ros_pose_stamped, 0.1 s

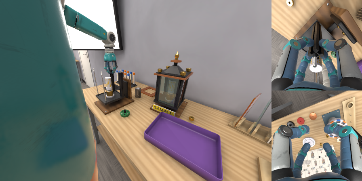R 316 -286 1142, 0 0 -100, 83 56 0, 42, tips 0 -28 123, 27 0 123, 0 28 123, -28 0 123. L 333 722 980, -1 2 -100, 99 17 0, 17, tips 0 15 123, 16 0 123, 0 -16 123, -15 0 122. Base. Head 57 24. Camera 126 77 1125, 49 77 -41, 84 -54 0
right_pose: {position: {x: 0.3156, y: -0.2855, z: 1.1416}, orientation: {x: 0.469, y: 0.883, z: -0.001, w: 0.003}}
right_gripper: {position: 0.0422}
right_thumb: {thumb_x: 0.0000, thumb_y: -0.0278, thumb_z: 0.1226}
right_index: {index_x: 0.0274, index_y: 0.0000, index_z: 0.1230}
right_middle: {middle_x: 0.0000, middle_y: 0.0278, middle_z: 0.1230}
right_ring: {ring_x: -0.0284, ring_y: 0.0000, ring_z: 0.1227}
left_pose: {position: {x: 0.3329, y: 0.7220, z: 0.9797}, orientation: {x: -0.644, y: -0.765, z: -0.006, w: 0.009}}
left_gripper: {position: 0.0174}
left_thumb: {thumb_x: 0.0000, thumb_y: 0.0150, thumb_z: 0.1226}
left_index: {index_x: 0.0158, index_y: 0.0000, index_z: 0.1234}
left_middle: {middle_x: 0.0000, middle_y: -0.0158, middle_z: 0.1225}
left_ring: {ring_x: -0.0149, ring_y: 0.0000, ring_z: 0.1222}
base: {forward: 0.0000, left: 0.0000, turn_left: 0.000}
head: {pan: 0.999, tilt: 0.422}

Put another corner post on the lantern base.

right_pose: {position: {x: 0.3526, y: -0.2459, z: 1.1340}, orientation: {x: 0.503, y: 0.864, z: 0.003, w: 0.003}}
right_gripper: {position: 0.0314}
right_thumb: {thumb_x: 0.0000, thumb_y: -0.0219, thumb_z: 0.1212}
right_index: {index_x: 0.0191, index_y: 0.0000, index_z: 0.1206}
right_middle: {middle_x: 0.0000, middle_y: 0.0195, middle_z: 0.1206}
right_ring: {ring_x: -0.0209, ring_y: 0.0000, ring_z: 0.1208}
left_pose: {position: {x: 0.3340, y: 0.7206, z: 1.0034}, orientation: {x: -0.645, y: -0.764, z: -0.006, w: 0.008}}
left_gripper: {position: 0.0244}
left_thumb: {thumb_x: 0.0000, thumb_y: 0.0205, thumb_z: 0.1221}
left_index: {index_x: 0.0214, index_y: 0.0000, index_z: 0.1224}
left_middle: {middle_x: 0.0000, middle_y: -0.0214, middle_z: 0.1221}
left_ring: {ring_x: -0.0204, ring_y: 0.0000, ring_z: 0.1217}
base: {forward: 0.0001, left: 0.0000, turn_left: 0.000}
